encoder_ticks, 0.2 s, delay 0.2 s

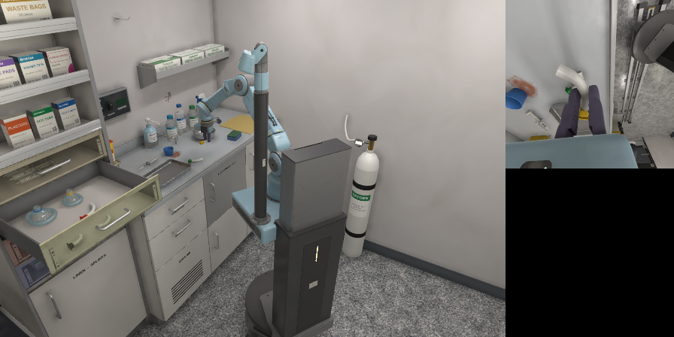R joints -5 43 18 87 -32 62 -114, 611 158 1005, -1 0 -100, -82 -57 1, 14. Torso joints 580. Base. Camera -1087 747 1840, 77 -40 -50, -46 -89 -1
1994,2534,2254,3039,1686,2755,746,14,580,0,0,2048

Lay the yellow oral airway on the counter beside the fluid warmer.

2038,2641,2231,2934,1681,2749,721,0,580,0,0,2048
